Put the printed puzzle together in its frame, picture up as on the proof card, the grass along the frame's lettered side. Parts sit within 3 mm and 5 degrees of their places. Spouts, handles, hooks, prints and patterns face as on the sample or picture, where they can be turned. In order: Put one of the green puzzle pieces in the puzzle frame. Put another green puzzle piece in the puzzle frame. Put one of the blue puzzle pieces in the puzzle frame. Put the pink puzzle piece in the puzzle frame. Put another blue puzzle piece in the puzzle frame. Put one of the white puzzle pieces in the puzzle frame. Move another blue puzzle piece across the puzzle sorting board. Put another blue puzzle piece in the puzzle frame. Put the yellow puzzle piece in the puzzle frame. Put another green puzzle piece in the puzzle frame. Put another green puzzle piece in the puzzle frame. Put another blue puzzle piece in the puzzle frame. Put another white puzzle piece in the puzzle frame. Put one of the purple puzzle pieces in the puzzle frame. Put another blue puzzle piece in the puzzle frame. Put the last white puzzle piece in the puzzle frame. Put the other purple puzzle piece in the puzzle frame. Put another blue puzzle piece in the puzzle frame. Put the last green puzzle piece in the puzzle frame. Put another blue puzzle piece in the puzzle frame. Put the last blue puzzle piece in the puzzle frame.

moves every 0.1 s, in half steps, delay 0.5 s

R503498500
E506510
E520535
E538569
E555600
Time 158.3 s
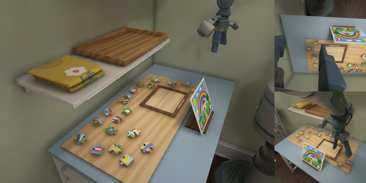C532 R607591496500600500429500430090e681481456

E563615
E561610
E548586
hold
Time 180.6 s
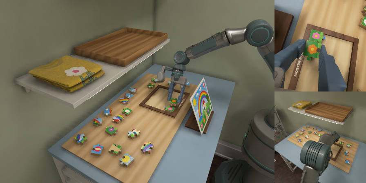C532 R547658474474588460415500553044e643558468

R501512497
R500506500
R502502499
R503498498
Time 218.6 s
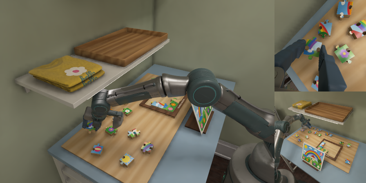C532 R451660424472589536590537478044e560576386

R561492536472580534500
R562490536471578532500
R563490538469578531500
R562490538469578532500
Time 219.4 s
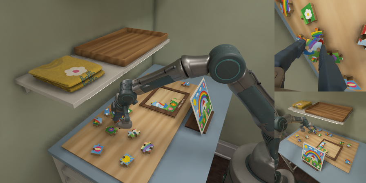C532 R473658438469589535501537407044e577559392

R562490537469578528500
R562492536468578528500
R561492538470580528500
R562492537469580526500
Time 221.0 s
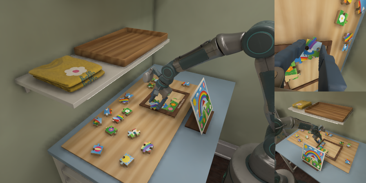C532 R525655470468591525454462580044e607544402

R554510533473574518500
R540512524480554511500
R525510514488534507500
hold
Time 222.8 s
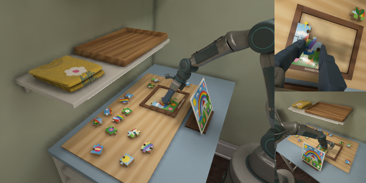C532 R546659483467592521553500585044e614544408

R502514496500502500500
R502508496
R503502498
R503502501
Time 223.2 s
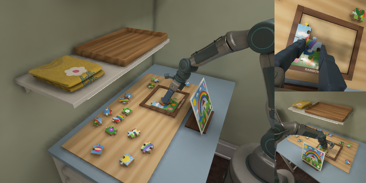C532 R545660483468592521554500584044e614544408

R501502502500500500500
R500502500
R499504498
R501508497
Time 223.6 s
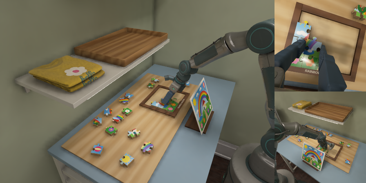C532 R546661483467592521554500584044e613545409

hold
hold
hold
R501498497500500500500
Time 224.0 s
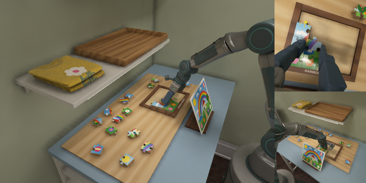C532 R546661483467592521554501584044e613545409

R501490497
R502488499
hold
hold
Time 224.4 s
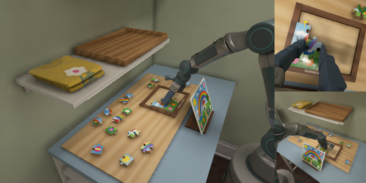C532 R546661483467592521554501584044e613545409

hold
R501500497
R501502497501500497500
R499504498
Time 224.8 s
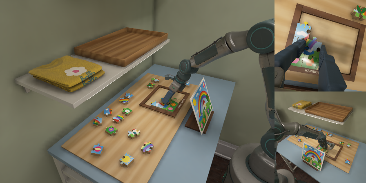C532 R546660483467592521554501584044e614544409

R499504498
hold
R502500496
R505500497
hold
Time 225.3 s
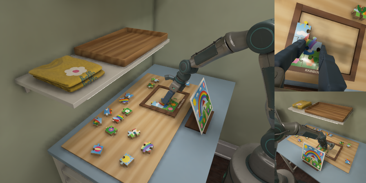C532 R545661483468592521554500584044e613545409

R504500499
R503500501
R501500502
R498502501
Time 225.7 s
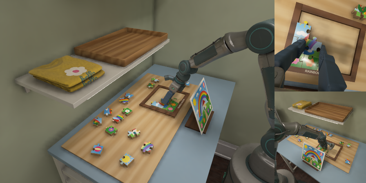C532 R546661483468592521555500584044e613545409

R499504498
R501506497
R501508497
hold
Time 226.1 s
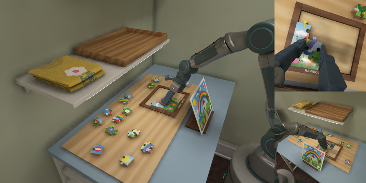C532 R546661483468592521554500584044e613545409

hold
R501496497
R501488497500500500500
R501488497
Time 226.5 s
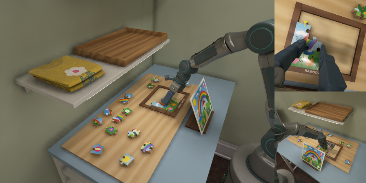C532 R546661483467592520554501584044e613545410

hold
hold
hold
R500500500502500499500
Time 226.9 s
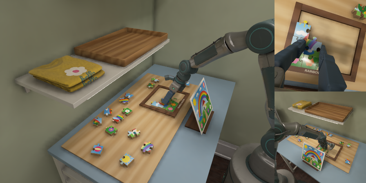C532 R546660483467592520554501584044e613545409

R500502500
R499504498501500497500
R501504497
hold
R503500498
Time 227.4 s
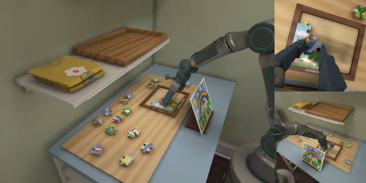C532 R546661483468592521554500584044e614545409

hold
R504500499
hold
R502500499
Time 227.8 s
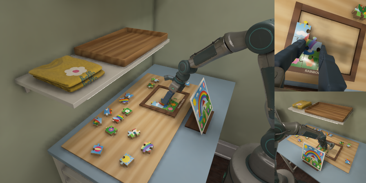C532 R545661483468593521555500584044e613545409

R499500498
hold
R501504497
R501508497
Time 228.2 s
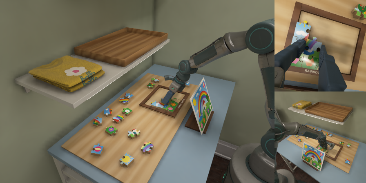C532 R546661483468593521555500584044e613545409

hold
hold
R501496497
R501488497500500500500
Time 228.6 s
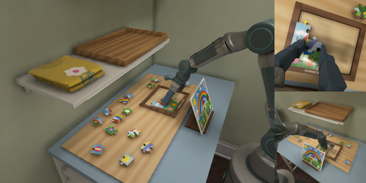C532 R546661483468593520554500584044e613545409

hold
R502490499
hold
hold
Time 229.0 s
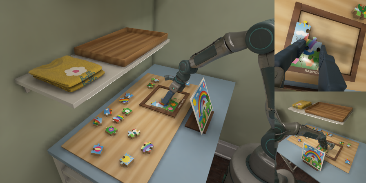C532 R546661483468593520555501584044e613545409

R502502499
R501504497
R499506496
R499504496
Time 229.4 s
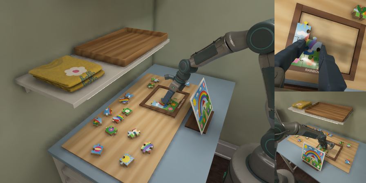C532 R546660483468593520555501584044e613544409

R502502496
R506500498502500499500
R506500501
R502500503
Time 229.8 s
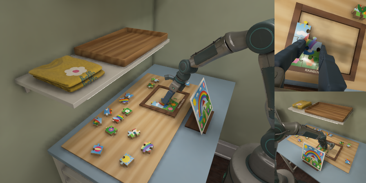C532 R545661483468592520555501584044e613545409

R499500503
R496500501
R496500498
R497500495
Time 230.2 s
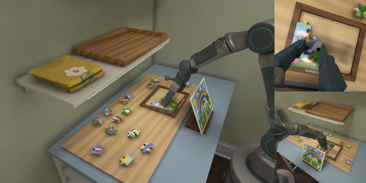C532 R546661483468592521555500584044e613545409

R500504496
R502508499
R503508498500498500500
hold
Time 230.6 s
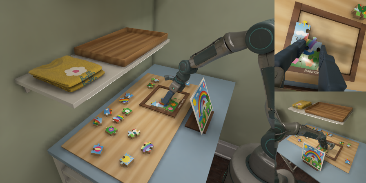C532 R546661483468592521555500584044e613545410

hold
hold
R502496499502500499500
R501488497500500500500
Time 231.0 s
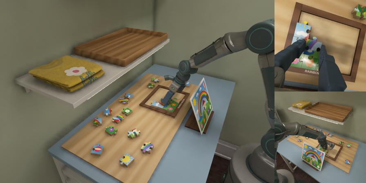C532 R545661483467592520554501584044e613545410

R499486498
hold
hold
hold
R503500498502498499500
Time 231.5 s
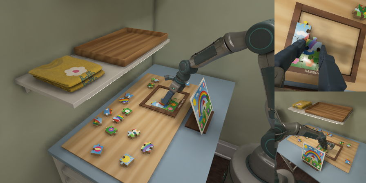C532 R545661483467592520554501584044e613545409

R504502500503498498500
hold
R502502499
R503502498
R503502498
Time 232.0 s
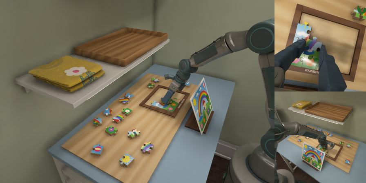C532 R545660483467592520554501584044e613545409

hold
R500498500
R499498498
R499498498
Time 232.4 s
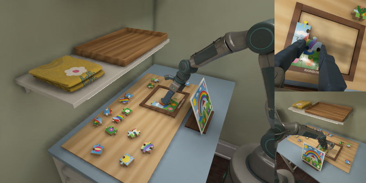C532 R546661483468592521553499585044e613545409

R500498496
hold
R502498496
hold
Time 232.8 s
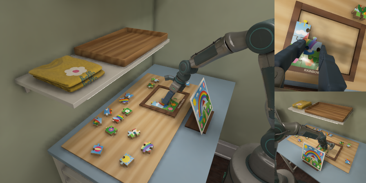C532 R546661483468592521553499585044e613545409

R504498500
hold
R501498502
R498498501
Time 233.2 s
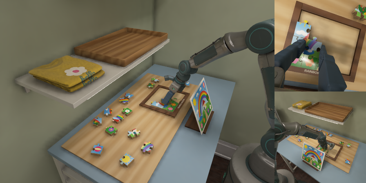C532 R546662483468592521553499585044e613545409

R497498499
R498498497
hold
R503500498498500501500
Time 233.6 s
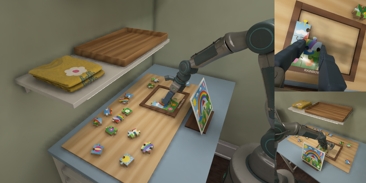C532 R546662483468592521553499584044e613545409

R503502498
R502504499
hold
hold
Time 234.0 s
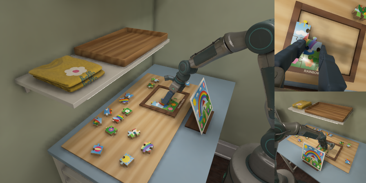C532 R546662483468592521553499585044e613545409

hold
R501498497500500500524
hold
hold
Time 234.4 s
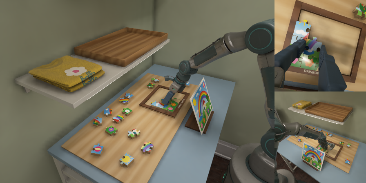C532 R546663483468592520553500585044e613545410

hold
R502494499
R502484499
R501472502503498501500
R496470505508482497500
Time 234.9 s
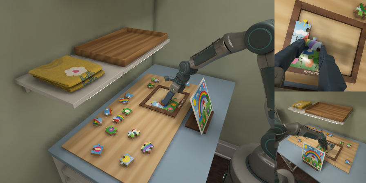C532 R546663483468593520553500585068e613545410

R487474510514462492500
R481480515522444486500
R478484518530430483500
R476484519532424482500
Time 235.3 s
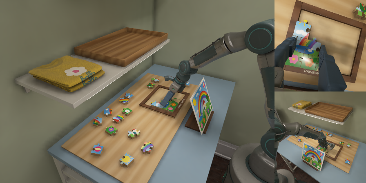C532 R546660483468592520553500585068e614545409

R476486519532422482500
R475488519531422481500
R474492519533422480500
R474494518533422480500
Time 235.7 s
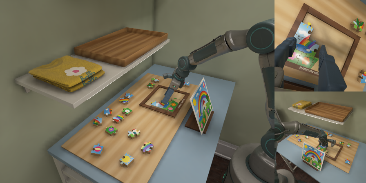C532 R542656486468592522518483597068e612545409

R477494517532424479500
R477496517531424479500
R476498518533424479500
R474500519533424477500
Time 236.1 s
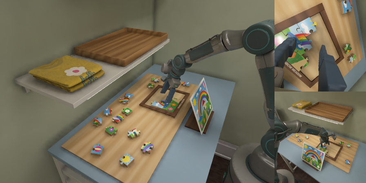C532 R537654491468591525461464585068e610547411

R476500518533424477500
R475504518533424474500
R476504520533424474500
R475508520532424475500
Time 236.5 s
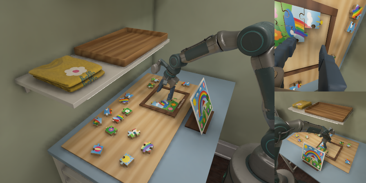C532 R532654495468590528419458541068e606549413

R477508518532424474500
R479510518531428475500
R480512517530432476500
R484514514523450482500
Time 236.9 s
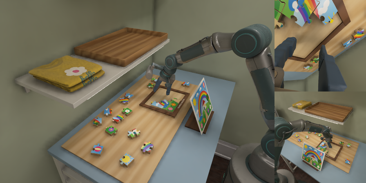C532 R526655499468589532405473482068e603552416

R491512508515470489500
R497504500506486495500
R500498500502496499500
hold
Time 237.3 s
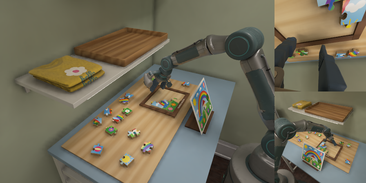C532 R522658503467588534425498434068e599555419

R502498499
B500501500
B501510500
B501525500
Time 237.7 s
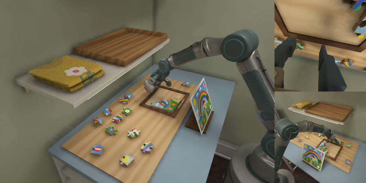C532 R520659505467588535436507424068e598557420

B502540500
B502547500
B503546500
B502535500
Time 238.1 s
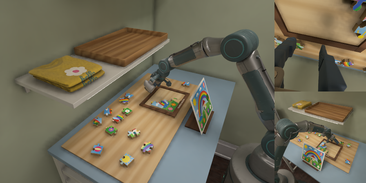C532 R520659504467588535436506424068e597557419

B501519500
hold
hold
hold
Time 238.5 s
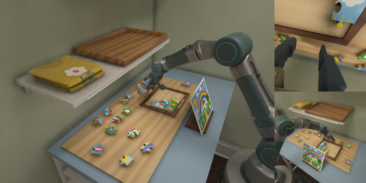C532 R504659490467588535435507424068e584557407

hold
hold
hold
R503506508505490491500
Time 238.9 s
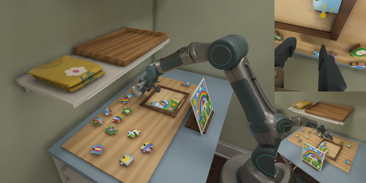C532 R503659489467588535435506424068e580557404

R506514518513478477500
R508520534522464459500
R511516548528452447500
R513510556529448440500
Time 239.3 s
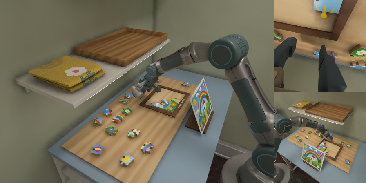C532 R503660489467588535436507424068e580557404

R515502558526450437500
R513496555521452433500
R509492551517450430500
R500490544510448428500
